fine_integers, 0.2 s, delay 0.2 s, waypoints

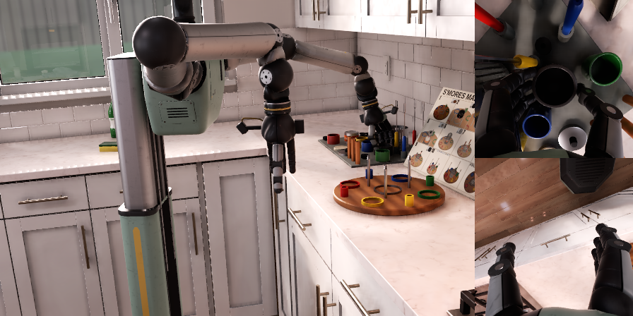R 338 -357 193, 0 0 -100, 0 100 0, 126, tips 0 -75 145, 23 74 147, 0 74 147, -23 74 147. L 647 502 43, 26 -13 -96, -51 -86 -2, 66, tips 0 43 145, 23 -36 146, 0 -40 147, -23 -33 146. Base. Camera 448 -1605 573, -16 95 -26, 99 15 -7
33799,-35725,19285,-17,-31393,21,12610,0,-7534,14508,2303,7367,14672,0,7367,14672,-2303,7367,14672,64708,50210,4302,29383,-8162,4452,6602,0,4335,14482,2303,-3562,14645,0,-4037,14698,-2303,-3296,14626,0,0,0

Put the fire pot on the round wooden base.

33809,-35767,19269,-18,-31401,15,12610,0,-7528,14510,2303,7360,14675,0,7360,14675,-2303,7360,14675,61382,48530,9121,26581,-14439,4387,5206,0,3074,14374,2303,-3055,14620,0,-2756,14566,-2303,-2864,14603,-20,-38,-6
